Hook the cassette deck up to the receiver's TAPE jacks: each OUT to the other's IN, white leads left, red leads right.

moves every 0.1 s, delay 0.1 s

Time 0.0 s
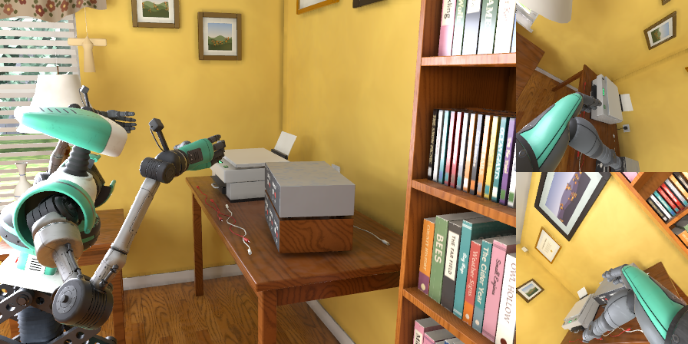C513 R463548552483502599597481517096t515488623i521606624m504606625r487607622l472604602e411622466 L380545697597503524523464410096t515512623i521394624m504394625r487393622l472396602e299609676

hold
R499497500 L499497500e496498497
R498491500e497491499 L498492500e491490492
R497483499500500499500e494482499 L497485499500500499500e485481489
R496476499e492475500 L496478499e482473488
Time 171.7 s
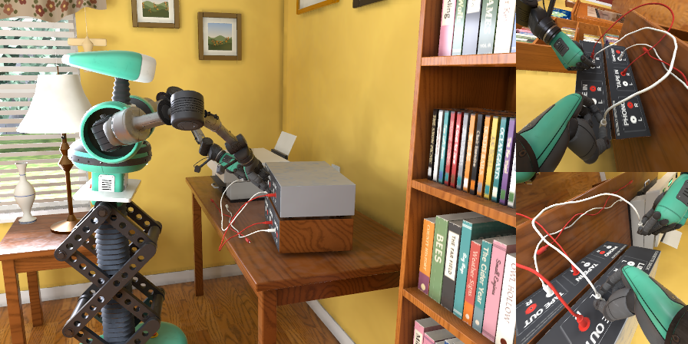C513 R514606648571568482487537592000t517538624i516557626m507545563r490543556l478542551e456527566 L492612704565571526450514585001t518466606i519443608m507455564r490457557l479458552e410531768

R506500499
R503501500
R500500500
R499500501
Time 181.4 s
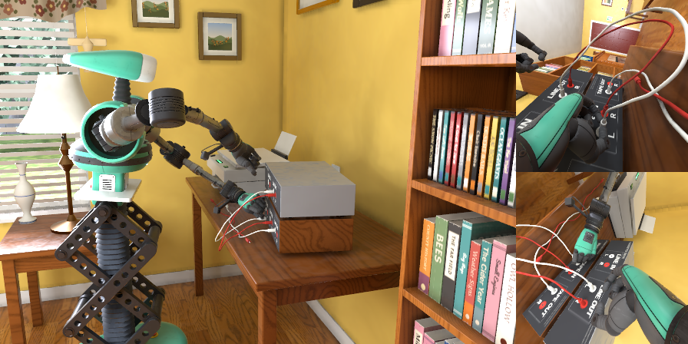C513 R504590639567573483502521598012t517528606i518566607m506544575r490540566l478539560e444524549 L510643665574564478487545588001t518466606i518443608m507455564r490457557l478458552e413593748

L503499500
L503499500
L503500501
hold
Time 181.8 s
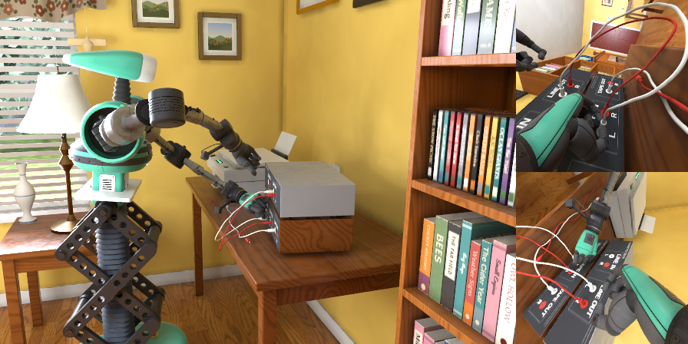C513 R504590639567573483502521598012t517528606i518566607m506544575r490540566l478539560e444524549 L511643665574564478487545588001t518466606i518443608m507455564r490457557l478458552e414593748

Lt500495498
Lt500494497i501505497r499500499
L501500500t500493497i501506497l500500499
Lm500500499
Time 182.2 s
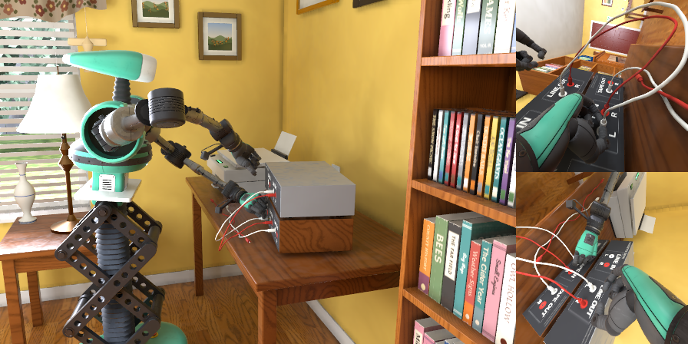C513 R504590639567573483502521598012t517528606i518566607m506544575r490540566l478539560e444524549 L512643665574564478487545588001t518465606i518443608m507455564r490457557l478458552e414593748

Lt501492496i502507496
Lt501491496i502508496
hold
L501500500t501490495i501509495
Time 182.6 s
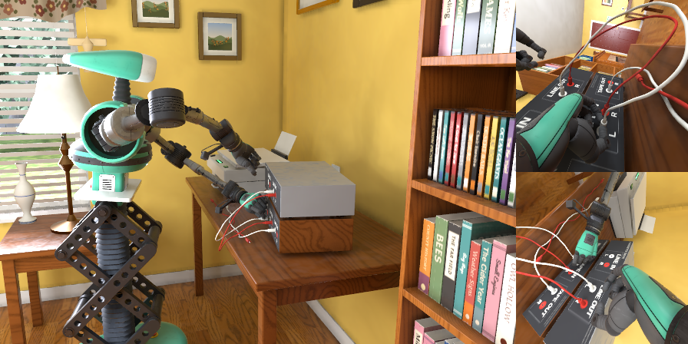C513 R504590639567573483502521598012t517528606i518566607m506544575r490540566l478539560e444524549 L512643665574564478487545588001t518465606i520443608m507455563r489457556l478458551e414593748

L501500500500501499500t501483490i502516490m500500501l501500501
L501500500500502498500t503477485i504521485
L503500501500502498500
L505500501t503476484m500500499l500500499
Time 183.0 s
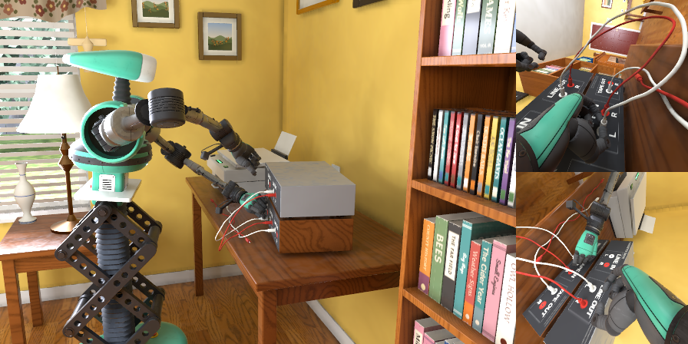C513 R504590639567573483502521598012t517528606i518566607m506544575r490540566l478539560e444524549 L512643665575562476490546588001t518465607i518443608m507455564r489457557l478458552e414593748

L507500502i505521484
L509500503
L510499503
L511499503
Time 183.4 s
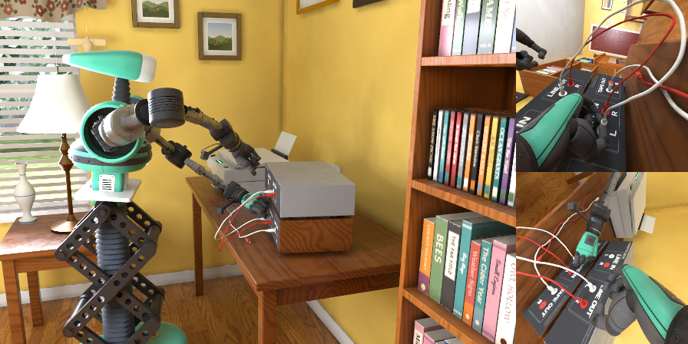C513 R503590639567573483502521598012t517528606i518566607m506544575r490540566l478539560e444524549 L513643665574562476491546588001t519465607i519443608m507455563r489457556l478458551e416592747

L513500503
L514500503
hold
hold
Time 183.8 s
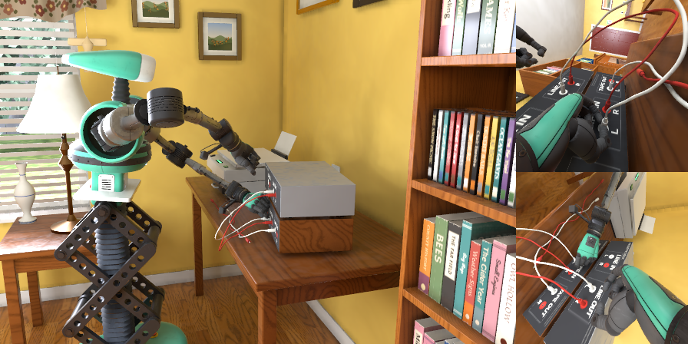C513 R503590639567572483502521598012t517528606i518566607m506544575r490540566l478539560e444524549 L515643666575561476491546589001t519465607i519444608m507455563r490457556l479459550e416593746

L507501502
L504501501
L502500500
L501500499
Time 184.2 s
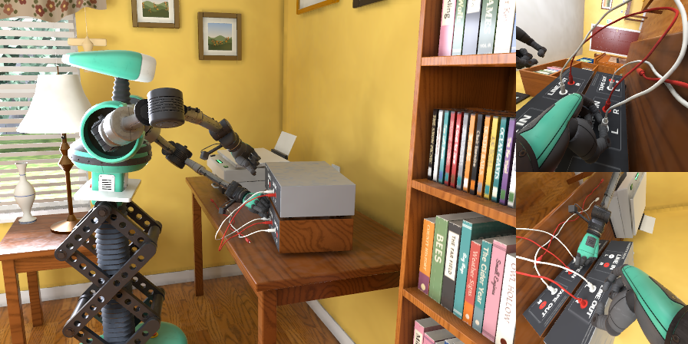C513 R504590639567573483502521598012t517528606i518566607m506544575r490540566l478539560e444524549 L515643666575561477491545589000t519465607i519444608m507455563r490457556l478459550e416593747

L500500499
hold
hold
Lt502479486i505520486r500499499
Lt502477484i505521484
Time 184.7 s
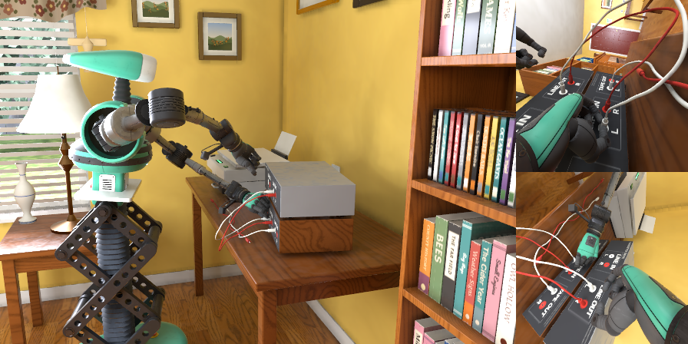C513 R504590639567573483502521598012t517528606i518566607m506544575r490540566l478539560e444524549 L515643666575562476490546588000t519465607i518444608m507455563r490457556l478458550e416593747

Lt502477483
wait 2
Lt501487493i503512493
Lt500500501i500501500
Lt500501500i500499500
Lt500502500i500498500
Lt500503500i499497500
L501500499t500503500i499497500
Lt500507500i499493499m500501504r500502503l501502502
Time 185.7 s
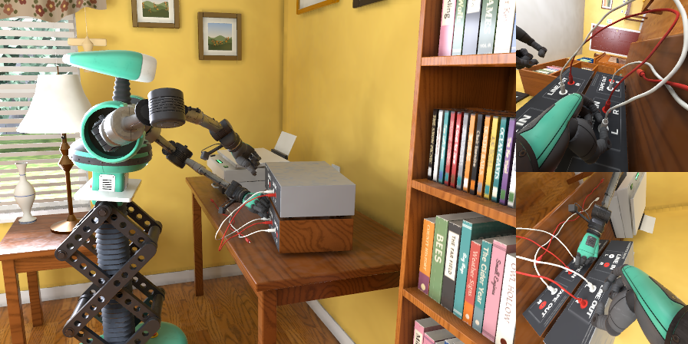C513 R504590639567573483502521598012t517528606i518566607m506544575r490540566l478539560e444524549 L515643665575562476490546588006t519469607i518440608m507455563r490457556l478459550e416592747

Lt499504499m500501506r500501503l501502506
Lt499502499m500500506r500502506l500502506
Li500499500m500500506l500500509
Lt500499500m499500506l500500508
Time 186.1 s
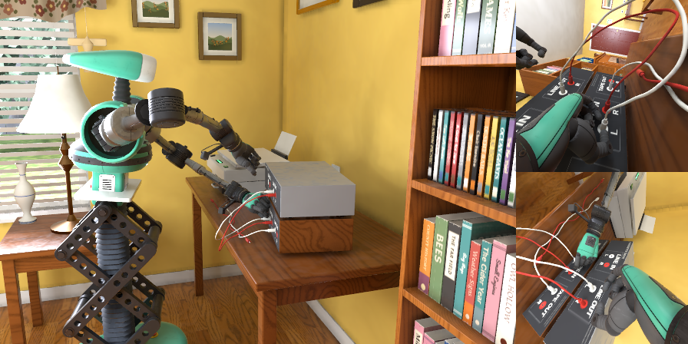C513 R504590639567573483502521598012t517528606i518566607m506544575r490540566l478539560e444524549 L514643665575562476490546588011t518472606i518435607m507456571r490459562l479461558e416593747

Lt500499500r500500502l500499507
L501497501m500500502r500500502l500499505
L499494502r500500502
L494489507500499501500
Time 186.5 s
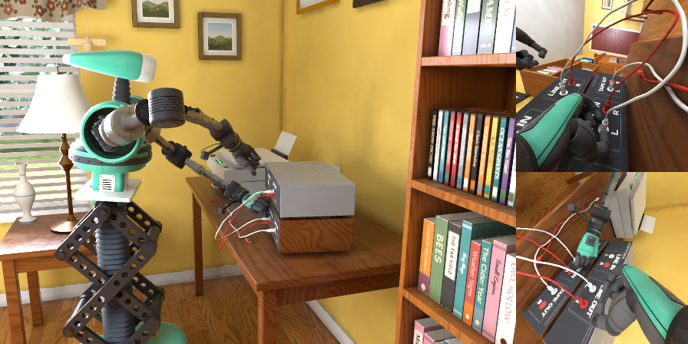C513 R504590639567573483502521598012t517528606i518566607m506544575r490540566l478539560e444524549 L514642666575562476490546588010t518471606i518435608m506456574r490459565l479461563e415592747

L488484514500497501500r500501501l499499502
L480486522500493500500l499500500
L474493529499488500500l500500498
L470501534499483500500l501500497
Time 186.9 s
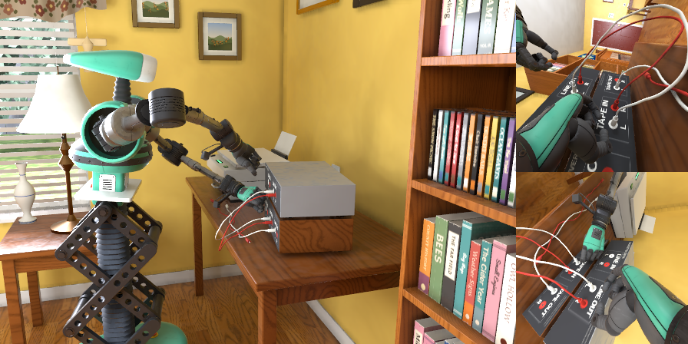C513 R504590639567573483502521598012t517528606i518566607m506544575r490540566l478539560e444524549 L507637674577562483482546587010t518471606i518435608m506456574r490460566l478460564e405593754

L469503538500481500500
L469505540500480501500l500500498
L470505542501479502500e438518489
L470505543502479503500e443512488
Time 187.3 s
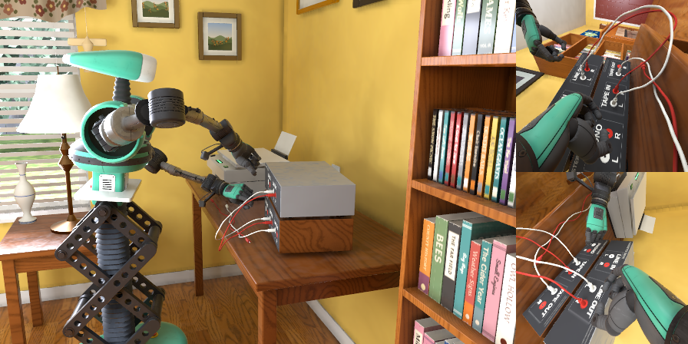C513 R504590639567573483502521598012t517528606i518566607m506544575r490540566l478539560e444524549 L495638690577563504458546578010t518471606i518435608m506456574r490460566l478460561e379601753

L471504544504479504500l501501499e450505489
L473504545505480505500e457500491
L474503545505480506500e463496494
L474503545505481507500
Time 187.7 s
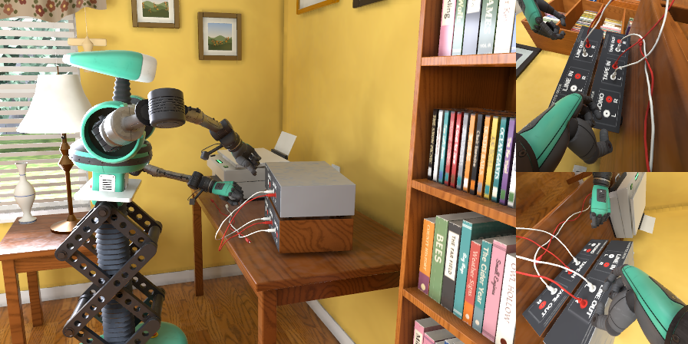C513 R504590639567573483502521598012t517528606i518566607m506544575r490540566l478539560e444524549 L482639712567568530433537564010t518471606i518435608m506456574r490460566l479461560e362601751

L475503545505481507500
L475504545506481507500
L475504545506480507500
L475503544506480507500
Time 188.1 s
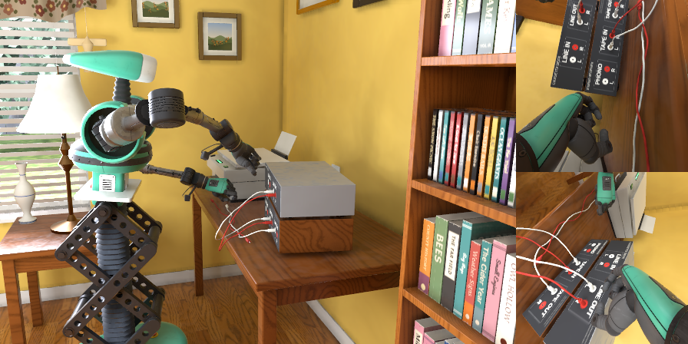C513 R504590639567573483502521598012t517528606i518566607m506544575r490540566l478539560e444524549 L471641731550570551415526547010t518471606i518435608m506456574r490460566l479461560e351598750

L475503543505480508500
L475503540505481507500
L475504537504481507500e489499493
L474504534504480507500e491501492
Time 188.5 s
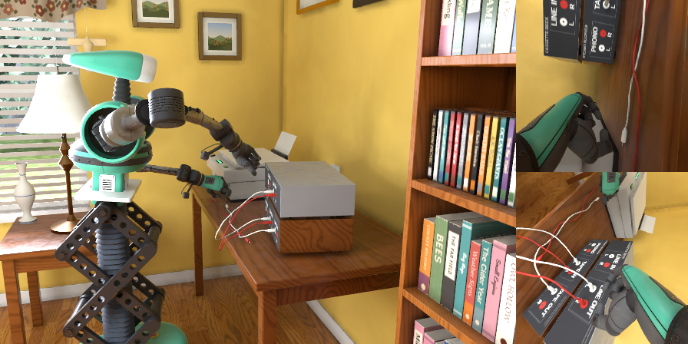C513 R504590639567573483502521598012t517528606i518566607m506544575r490540566l478539560e444524549 L461642747528571565404515524010t518471606i518435608m506456574r490460566l479461560e345597747

L474503532504480507500
L474503532504480506500
L474503532504480506500
L475504532504480507500
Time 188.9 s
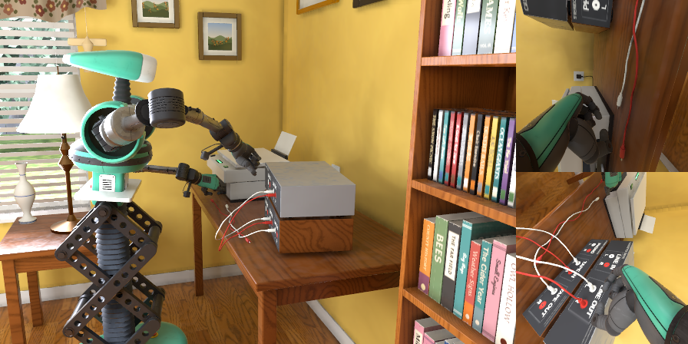C513 R504590639567573483502521598012t517528606i518566607m506544575r490540566l478539560e444524549 L451642759506569573400508502010t518471606i518435608m506456574r490460566l479461560e342598743

L477506532504481507500
L483510531503484505500
L492517529502489503500
L500517523501494502500
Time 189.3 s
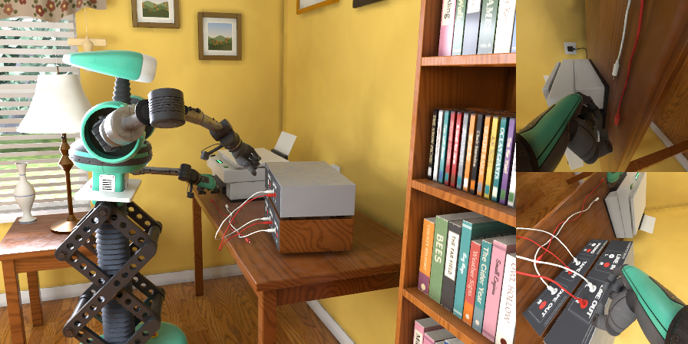C513 R504590639567573483502521598012t517528606i518566607m506544575r490540566l478539560e444524549 L443646771486565574402501480010t518471606i518435608m506456574r490460566l479461560e344601740

L503513514
L503507507
L501504503
hold
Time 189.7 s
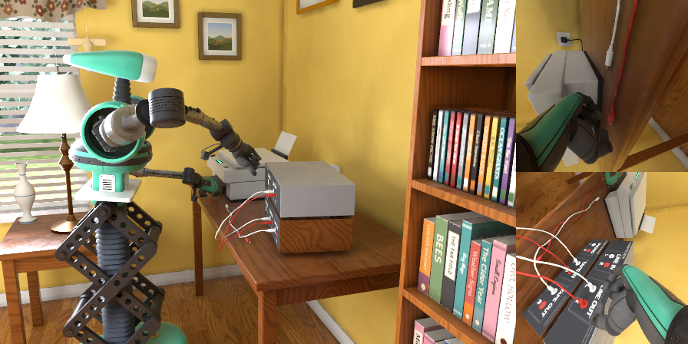C513 R504590639567573483502521598012t517528606i518566607m506544575r490540566l478539560e444524549 L444650775483565574402500478010t518471606i518435608m506456574r490460566l479461560e346602741

L500500500
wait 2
L502501501e502499504
L503504501500501500500
L506507503
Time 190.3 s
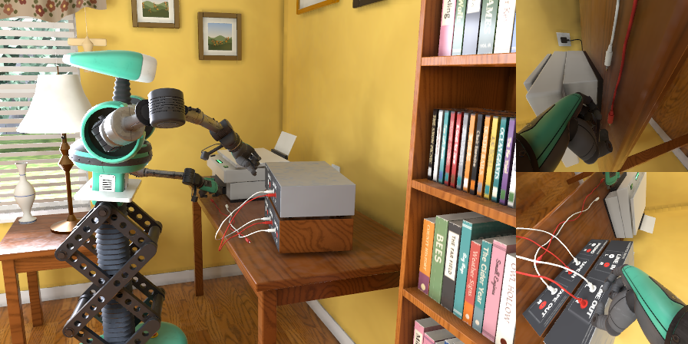C513 R504590639567573483502521598012t517528606i518566607m506544575r490540566l478539560e444524549 L445651776484565575402500479010t518471606i518435608m506456574r490460566l479461560e347602742

L507509504500501500500
L507512503500501500500
L505513502
L502511501500501500500
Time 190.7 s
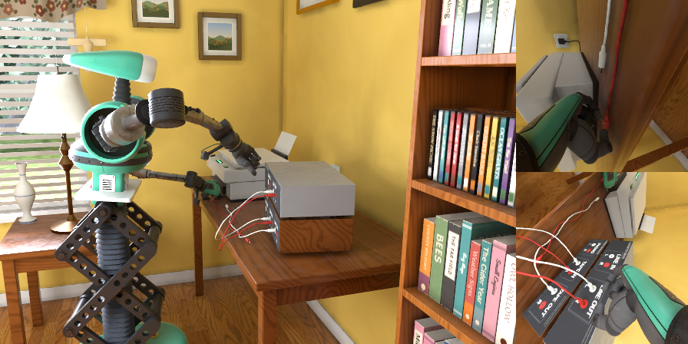C513 R504590639567573483502521598012t517528606i518566607m506544575r490540566l478539560e444524549 L448655777485565575402500480010t518471606i518435608m506456574r490460566l479461560e349604741

L501507500
hold
hold
Lt501501501
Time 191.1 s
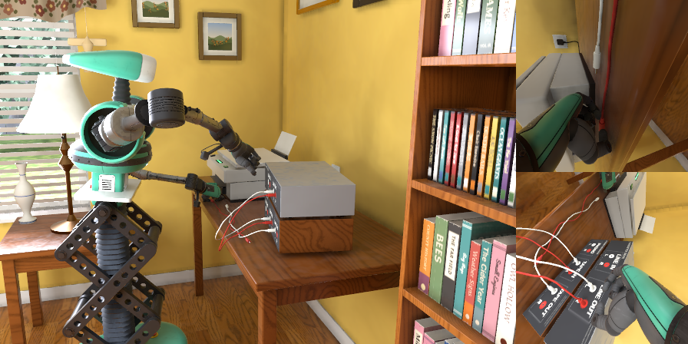C513 R504590639567573483502521598012t517528606i518566607m506544575r490540566l478539560e444524549 L448656777485564575402500481010t516471606i518436608m506456574r490460566l479461560e350604741

hold
Lt502501501
Li500500501
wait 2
L500503502t502495500i501505500
L501503504t501495500
L500503505
L499503503i500504500
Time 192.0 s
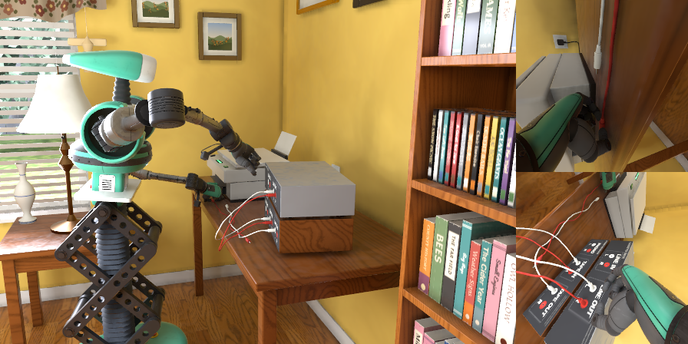C513 R504590639567573483502521598012t517528606i518566607m506544575r490540566l478539560e444524549 L449656778486565575402500481003t517466606i518440607m506456574r490460566l479461560e350604741

Li500504501
Lt501498500
Lt501501500i500501500
Lt501497498i501503498m500500498r500499498l500500498
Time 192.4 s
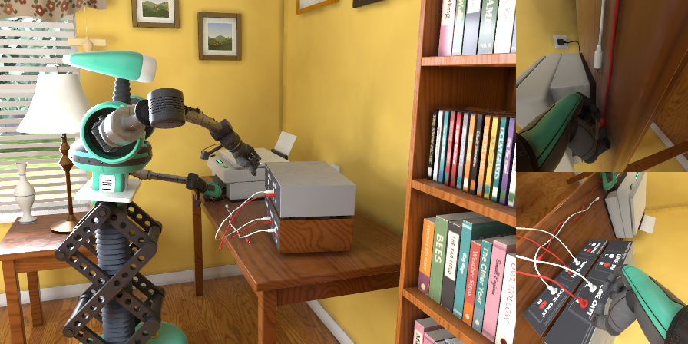C513 R504590639567573483502521598012t517528606i518566607m506544575r490540566l478539560e444524549 L449656778486565575402500481002t517466606i518442607m507456574r490460566l479461560e350604742

Lt501494496i501506496m500500497r500500497
Lt501494497m500500497r500500497l501500497
Lt501493497i501507497m500500497r500500497
Lm500500497r500500497l501499497
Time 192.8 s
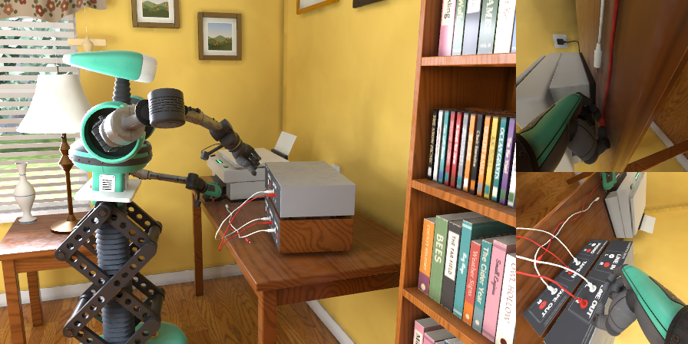C513 R504590639567573483502521598012t517528606i518566607m506544575r490540566l478539560e444524549 L449656778486565575402500481001t517465605i519442606m507456570r490460563l479461557e350604742

Li501508497m500500497r500500497
Lm500500497r500500497l500500498
Lm500500497r500499497l500500498
hold
Lm500500497r500499498l500499498
hold
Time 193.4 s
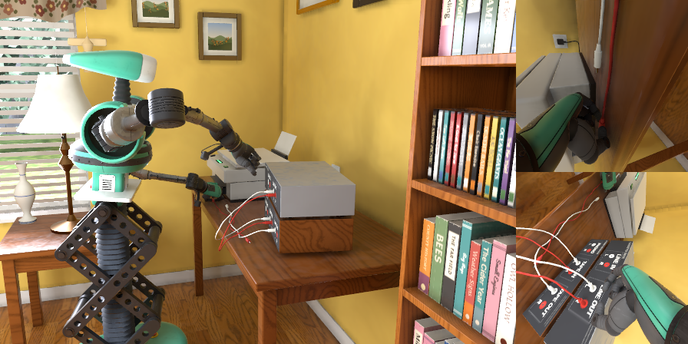C513 R504590639567573483502521598012t517528606i518566607m506544575r490540566l478539560e444524549 L449656778486565575402500481001t517465605i518442607m507456565r490459558l479460553e350604742

L498501500t502491496i502509496m500499498r499499499
L497498499i502510496l500499499
L497492496t502490495i502510495r500499499
L498486492501501500500t501489495i501510495r500499499l500499499
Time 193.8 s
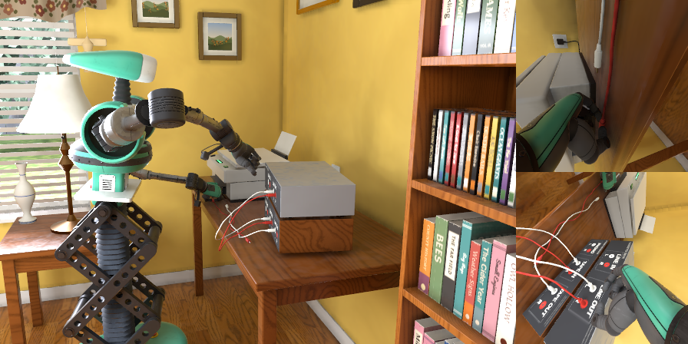C513 R504590639567573483502521598012t517528606i518566607m506544575r490540566l478539560e444524549 L448656778485565575402500481001t517466606i519443607m507455563r490458557l478459552e349603742

L501482484503502500500t501492497i501507497r500499499
L503481476505504501500t501495498i501504498r500499499
L506478470506505501500
L509473467507506501500t500495497
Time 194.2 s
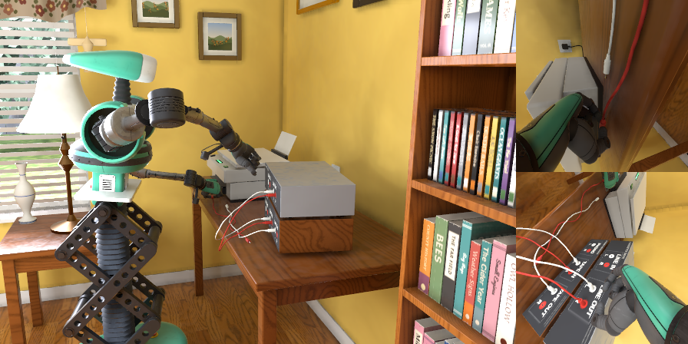C513 R504590639567573483502521598012t517528606i518566607m506544575r490540566l478539560e444524549 L449649770488561578401500485001t518466607i519443608m507455563r490457556l478458551e348604740

L513466470506504500500e511505500
L516460477504502498500
L519455485503501497500t501494497i501506497
L520454491503500497500t501495498i501505498
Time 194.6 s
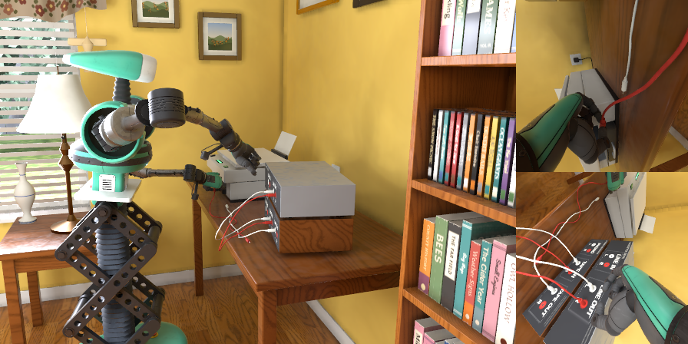C513 R504590639567573483502521598012t517528606i518566607m506544575r490540566l478539560e444524549 L456631759494555583401504490001t517466606i519443607m507455563r490457556l478458551e354606740

R500500500500501500500 L522453495504500497500
R499500501501502501500 L522453498505501498500
R498502502504504502500 L523453500506502498500
R498503503506507502500 L523454502508503499500
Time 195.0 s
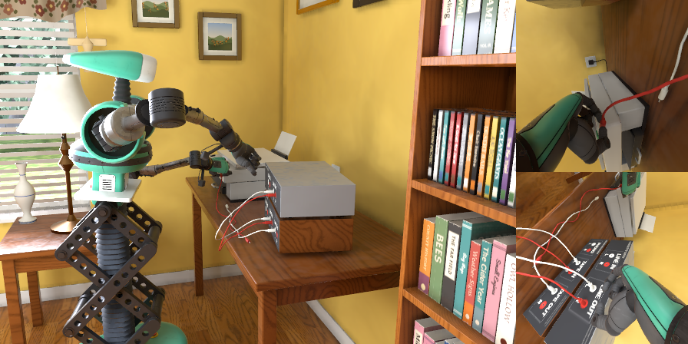C513 R504590639566573483504520598012t517528606i518566607m506544575r490540566l478539560e444525549 L464614758496550586401507491001t517466607i519443608m507455563r490457556l478458551e366609741

R498504504507509503500 L523455502509503499500
R497505506509511504500 L523455503509503500500t501493497i501505497
R496505507511513504500 L523454503509504500500t501492496i501506496e535493512
R496506506512515504500 L523454503509504500500t501491496i501507496e534491512
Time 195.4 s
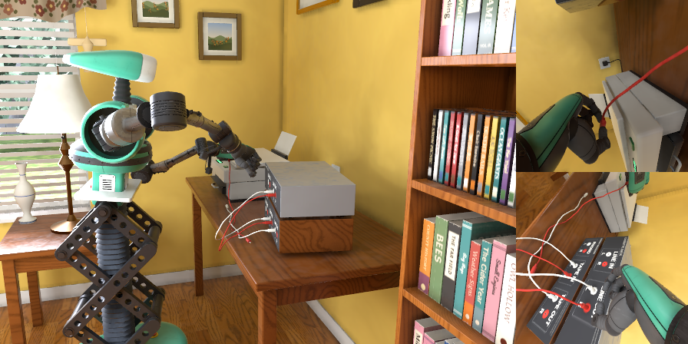C513 R502593641559579483517509598012t517528606i518566607m506544575r490540566l478539560e445528549 L474596759500540592400508496001t517466607i519443608m507455563r490457556l478458551e381608745

R496506507512515505500 L521454502509505499500t501490495i501508495e532489510
R495507507512515505500 L519453500509506500500t501489494i501509494e528488509
R495507507512514505500 L516452498510508500500i501510494e524486511
R496506506512514504500 L513451497510509500500
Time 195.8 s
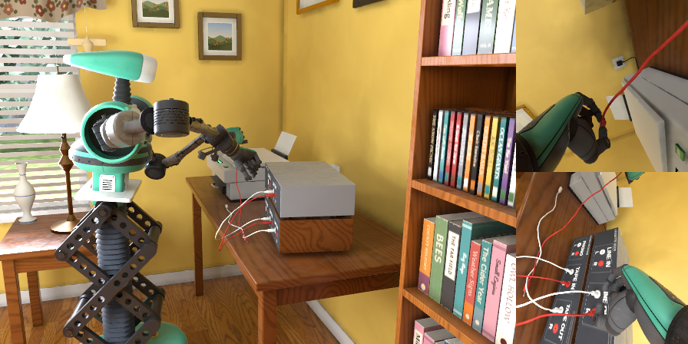C513 R500596644550585485537495593012t517528606i518566607m506544575r490540566l478539560e447533549 L483576760507528596400508505001t517466607i518443607m507455563r490457556l478458551e393603749

R496507506512515505500 L510451496510511501500
R495508508512515505500 L508450494510513501500
R492511510512514505500 L507450492511513501500
R490514513513514504500e508514509 L506451489511512500500
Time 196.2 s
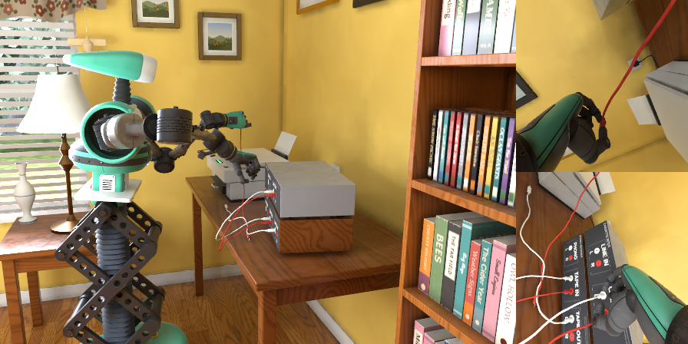C513 R498600648540591491558482579012t517528606i518566607m506544575r490540566l478539560e449539551 L488553757524512596403504524001t517466607i518443607m507455563r490457556l478458551e400596754

R489517516513514504500 L505453484511512499500
R487521519513514504500 L504455479511511498500
R485525521513514504500 L503460477510509498500
R483527523514513504500 L502466477509507497500
